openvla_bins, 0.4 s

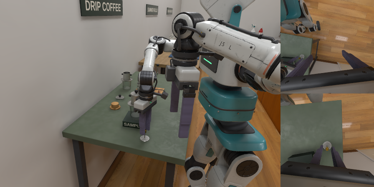R 23 172 895, -2 92 39, -53 33 -79, 36. L 111 76 553, -1 92 39, 1 39 -92, 128. Base. Camera 564, 2 -92 -40

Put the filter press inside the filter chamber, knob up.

128 127 127 128 128 128 15 128 128 128 128 128 128 255 128 128 128
